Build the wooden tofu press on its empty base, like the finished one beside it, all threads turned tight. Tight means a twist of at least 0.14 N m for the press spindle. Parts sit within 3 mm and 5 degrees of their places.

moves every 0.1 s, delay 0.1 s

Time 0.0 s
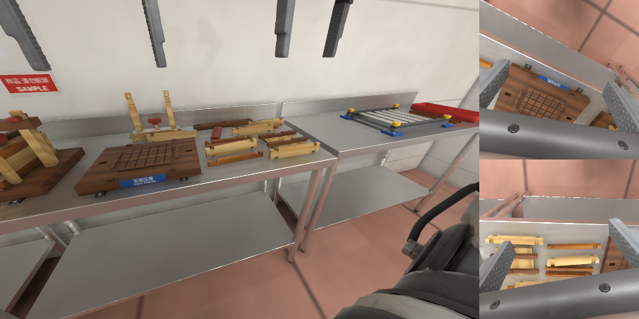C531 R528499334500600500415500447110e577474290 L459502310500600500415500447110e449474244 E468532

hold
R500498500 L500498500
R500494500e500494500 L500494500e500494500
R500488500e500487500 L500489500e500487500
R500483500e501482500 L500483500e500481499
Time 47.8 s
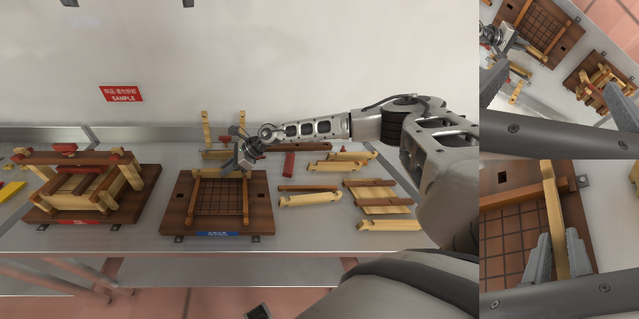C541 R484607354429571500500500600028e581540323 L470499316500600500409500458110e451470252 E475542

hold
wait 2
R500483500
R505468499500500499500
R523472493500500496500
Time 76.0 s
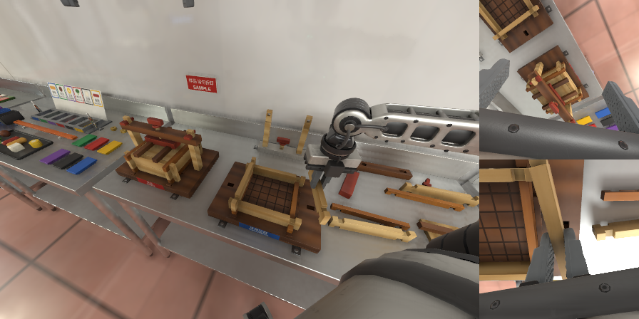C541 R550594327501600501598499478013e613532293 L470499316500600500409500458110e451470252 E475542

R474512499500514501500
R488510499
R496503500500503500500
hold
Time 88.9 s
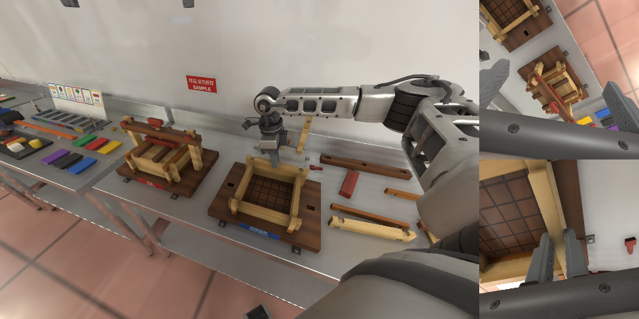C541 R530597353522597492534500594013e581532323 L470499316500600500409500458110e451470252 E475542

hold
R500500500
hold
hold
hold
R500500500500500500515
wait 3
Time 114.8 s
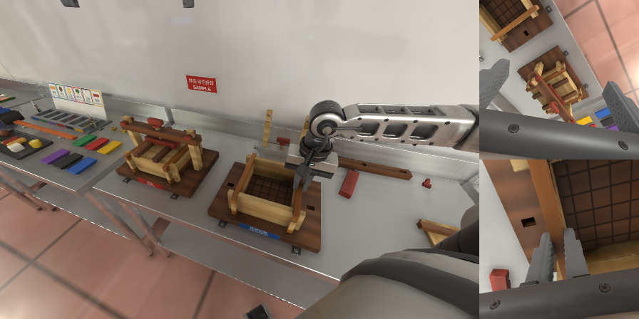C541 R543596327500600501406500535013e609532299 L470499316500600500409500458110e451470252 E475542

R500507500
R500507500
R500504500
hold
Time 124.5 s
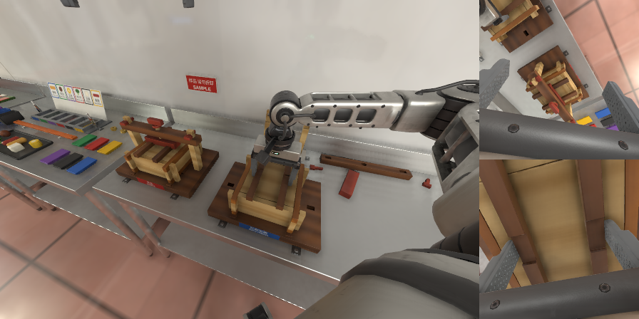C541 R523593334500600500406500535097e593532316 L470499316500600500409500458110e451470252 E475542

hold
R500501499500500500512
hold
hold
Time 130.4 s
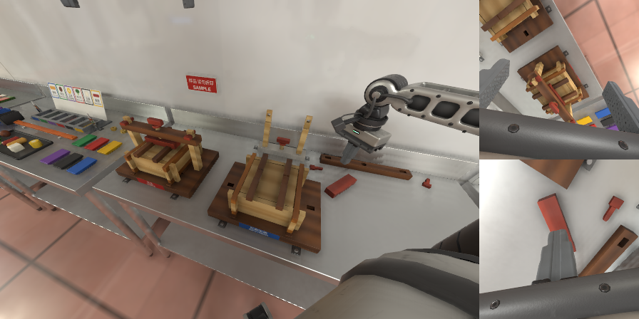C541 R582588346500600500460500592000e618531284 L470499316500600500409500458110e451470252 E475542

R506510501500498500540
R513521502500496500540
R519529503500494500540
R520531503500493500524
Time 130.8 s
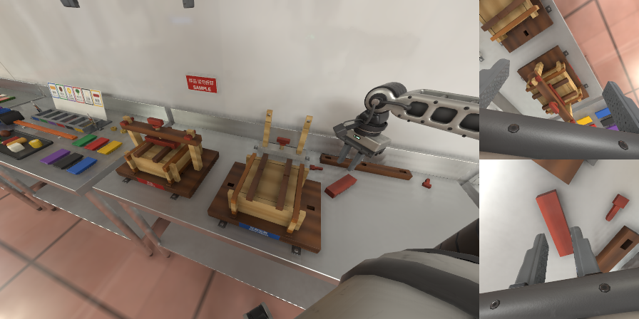C541 R586596347500600500455500589040e618531283 L470499316500600500409500458110e451470252 E475542

R518528503500494500500
R515522503500495500500
R508513501
hold
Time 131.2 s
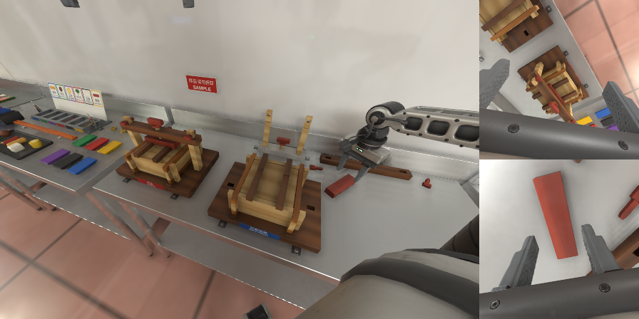C541 R592605348500600500449500586052e618531283 L470499316500600500409500458110e451470252 E475542

R500500500
hold
R500503501
R499518500
R499534500
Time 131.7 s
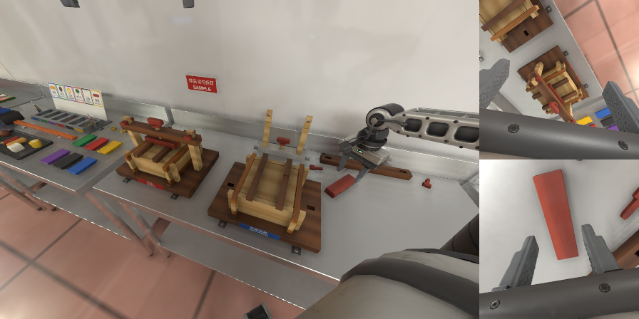C541 R592606348500600500449500586052e618531284 L470499316500600500409500458110e451470252 E475542

R500535500
R501526500
R500514500
hold
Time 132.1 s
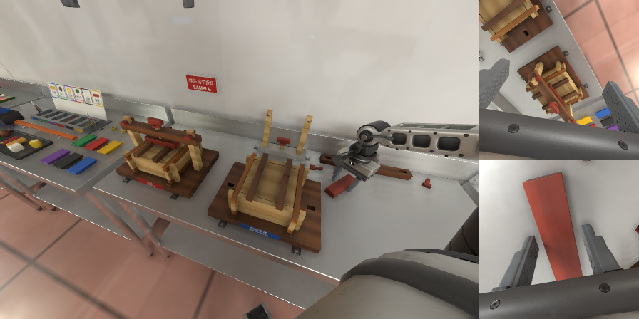C541 R592619348500600500449500586052e616532288 L470499316500600500409500458110e451470252 E475542

hold
R500499499500500500460
R500500499500500500460
R500500500500500500460
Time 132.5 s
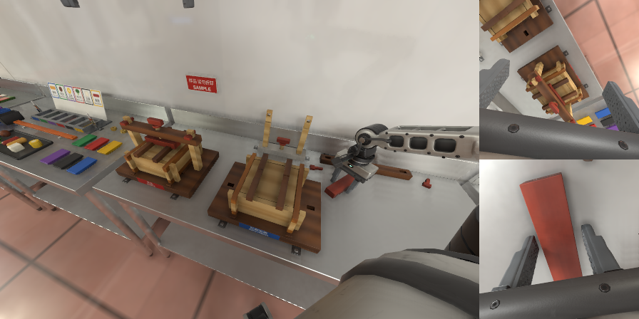C541 R592620348500600500449500586036e616532288 L470499316500600500409500458110e451470252 E475542

R500500500500500500490
R500500500500500500490
R500500500500500500490
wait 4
R500486500500503500500
R498470500500507500500
R493458499500511500500
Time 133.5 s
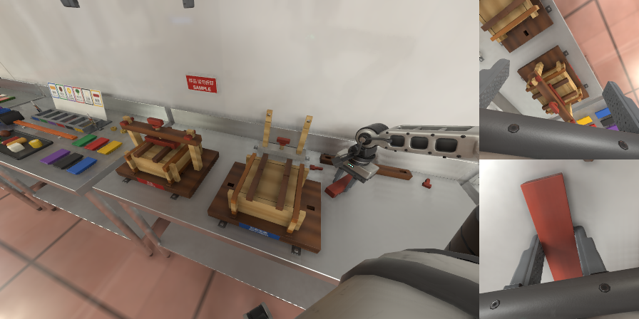C542 R592616348500600500452500588035e617531286 L470499316500600500409500458110e451470252 E475542

R487452497500513500500
R479453496500514500500
R471457494500515500500
R463465493499515500500
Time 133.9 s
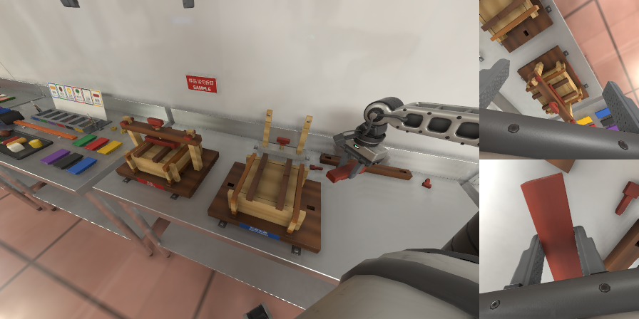C541 R585596347500600501470500595035e618530283 L470499316500600500409500458110e451470252 E475542

R456473491499515500500
R452481490500515500500
R450486490500515501500
R449492490500515501500
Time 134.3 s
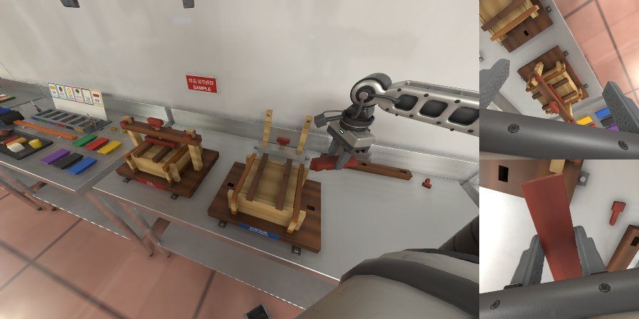C541 R566585343501600500491500600035e614531291 L470499316500600500409500458110e451470252 E475542

R448495490500515500500
R448497489500515500500e478499532 Le500500499
R447497489500515500500e474496533
R448497489500515500500
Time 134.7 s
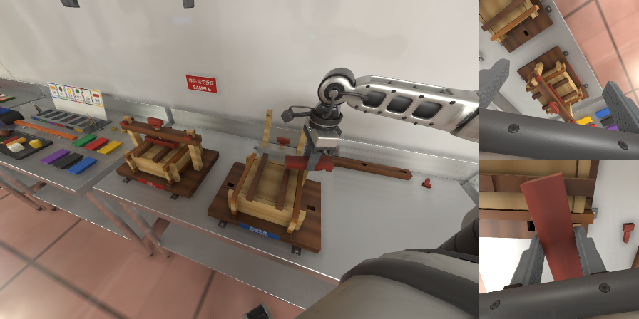C541 R544583338501600500513500599035e605531305 L470499316500600500409500458110e451470252 E475542

R450500490500514501500
R462507492500512501500
R476513495500509500500
R489511498500505500500
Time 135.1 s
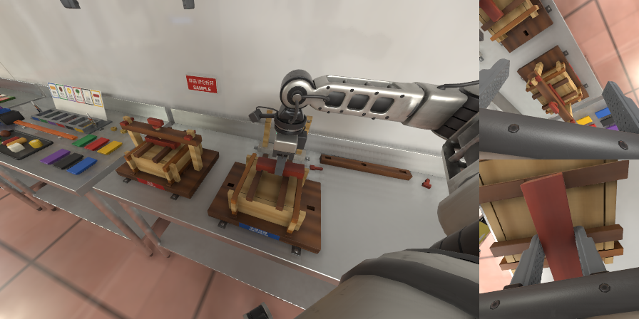C541 R525585334501600500532500595035e594532315 L470499316500600500409500458110e452470252 E475542

hold
R500500500
hold
hold
R500501500
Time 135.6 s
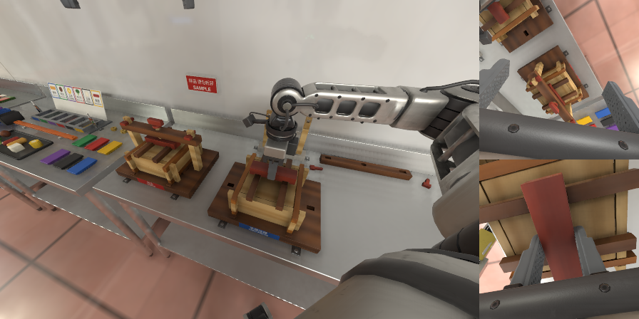C541 R523587334501600500534499594035e593533316 L470499316500600500409500458110e451470252 E475542

R499503500
R499505500499500501500
R499505500
R500505500500500500500
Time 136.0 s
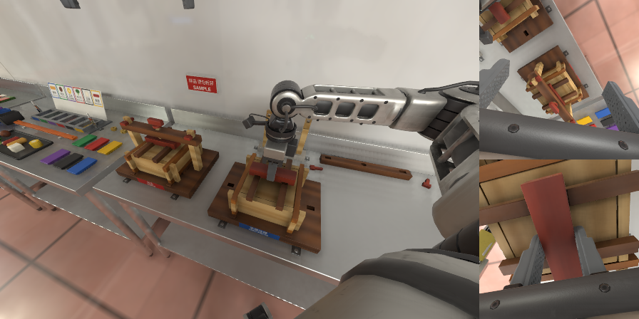C541 R523589334500600499534501594035e593533316 L470499316500600500409500458110e451470252 E475542

R500505500
R500506500
R500505500
hold
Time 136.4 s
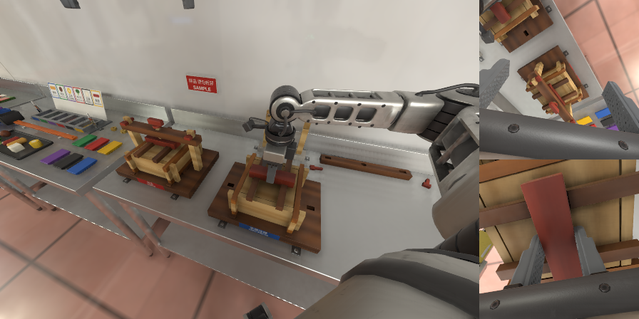C541 R523591334500600500534500594035e593534316 L470499316500600500409500458110e451470252 E475542

hold
R500501500500500500515
hold
hold
hold
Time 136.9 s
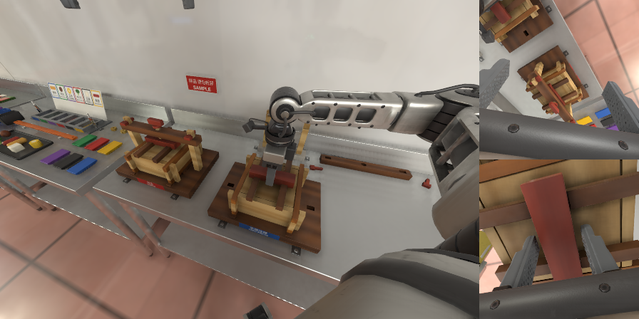C541 R523591334500600500534500594050e593534316 L470499316500600500409500458110e451470252 E475542

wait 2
R500484505501505501500
R501469512502512501488
R502470530504522501500
R503480546505530502500
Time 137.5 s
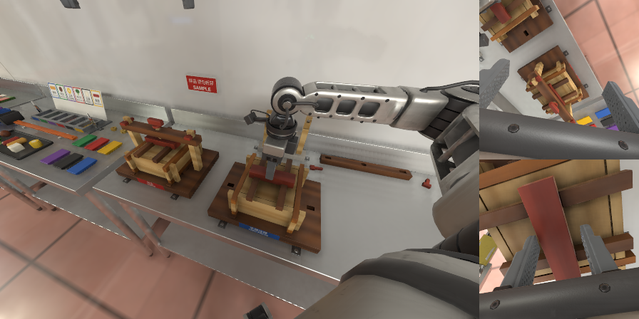C541 R523583338499600502545498589038e593532316 L470499316500600500409500458110e451470252 E475542

R504486555505533503500e490494506
R505487557506534503500e488493508
R505487556507534503500e484494510
R505488556507534502500e481495511
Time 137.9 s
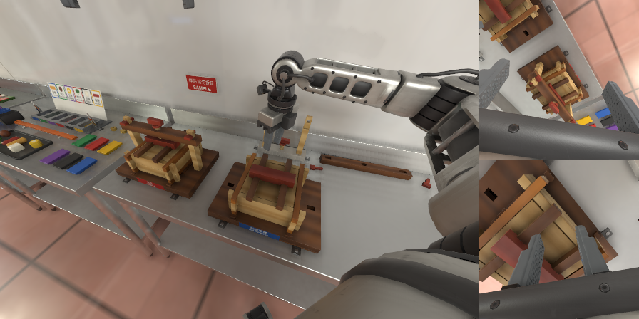C541 R525577361498599511582495556038e587529320 L470499316500600500409500458110e451470252 E475542

R505489557506535502500e477495512
R505488557506535503500
R505487557507534503500
R505488556507533502500
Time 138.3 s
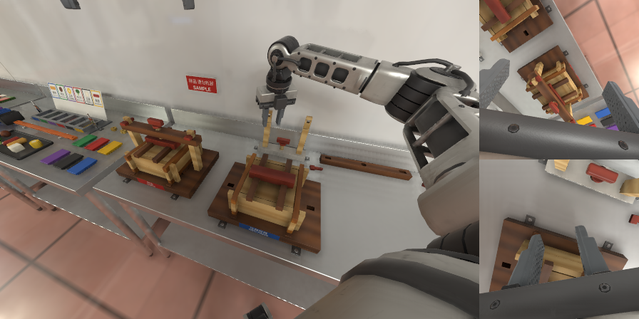C541 R528572385502598518600496508038e576527325 L470499316500600500409500458110e451470251 E475542

R504490550506530502500
R504492541505525501500
R502494524504515500500
hold
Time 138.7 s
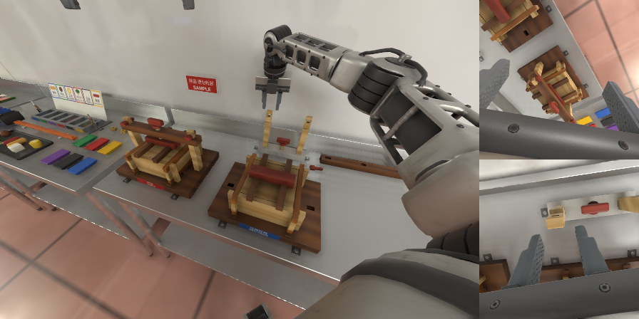C541 R530568404508597523595500468038e560525329 L470499316500600500409500458110e451470251 E475542

hold
R501501500
R500503500
R500514500
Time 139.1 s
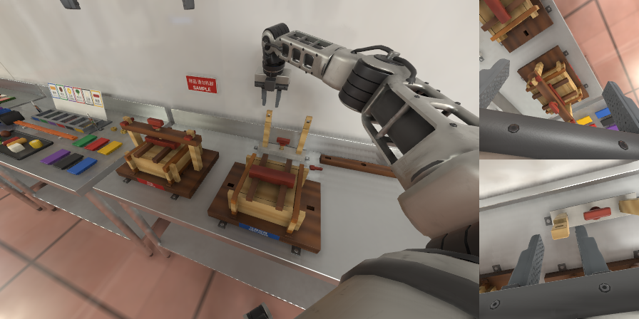C541 R530567405509597524594500466038e560525329 L470499316500600500409500458110e451470252 E475542

R500526500
R500534500
R500535500
R500528500
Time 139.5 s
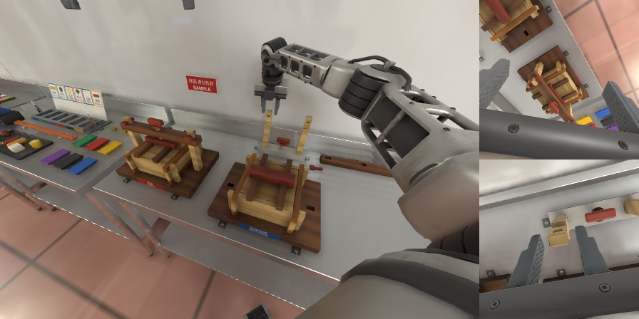C541 R530579405509597524594499466038e561531329 L470499316500600500409500458110e451470252 E475542

R500518500
R500508500
hold
hold
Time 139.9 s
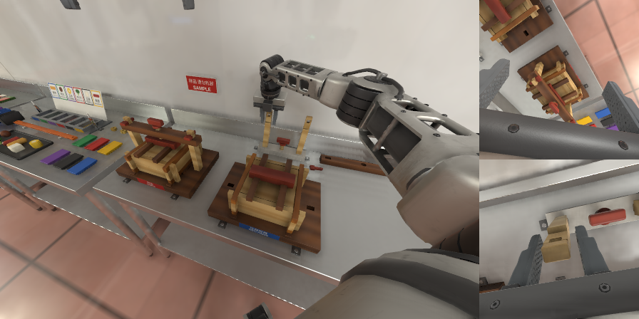C541 R530585405509597524594500466038e561533329 L470499316500600500409500458110e451470252 E475542

R500500500500500501462
hold
hold
hold
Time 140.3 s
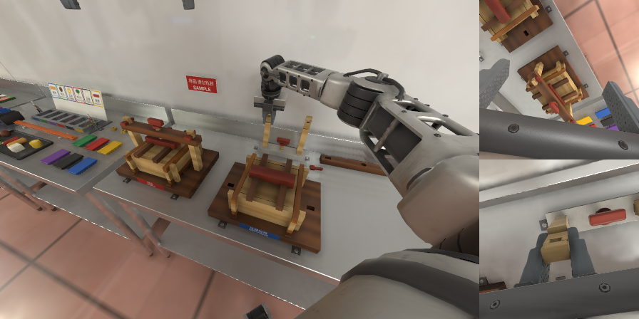C541 R530585405508597524594500466022e562533329 L470499316500600500409500458110e451470252 E475542

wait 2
R500492500
R499484500
R497479497
R492479493
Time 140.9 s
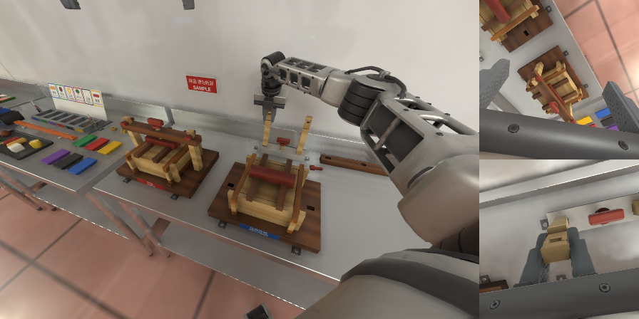C541 R529581405508597524594500466022e562531329 L470499316500600500409500458110e451470252 E475542

R481484482
R470490471
R464495464
R463497463
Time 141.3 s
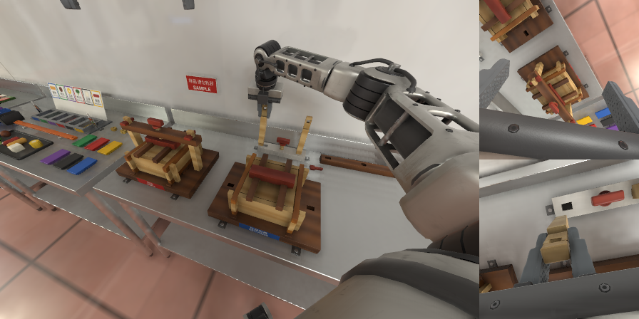C541 R520575396508596525594500466022e564529329 L470499316500600500409500458110e451470252 E475542

R464498462
R464499461
R466499460e492497501
R468498459e488495502
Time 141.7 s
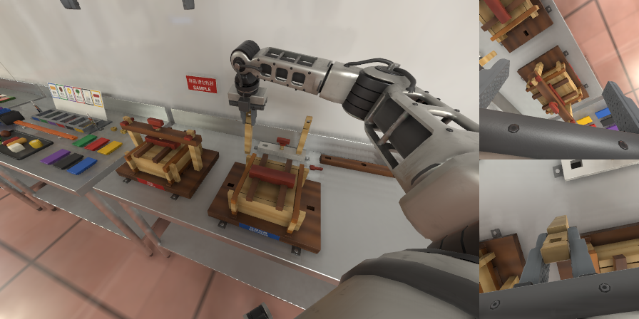C541 R504574379508596525594501466022e561528329 L470499316500600500409500458110e451470252 E475542

R472498456
R476498454
R485499451
R493501451
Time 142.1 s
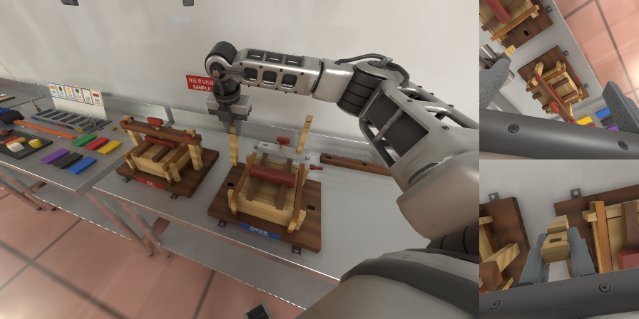C541 R493573360508596525594501466022e559527330 L470498316500600500409500458110e452470252 E475542

R498508462
R500514476
R501512489
hold
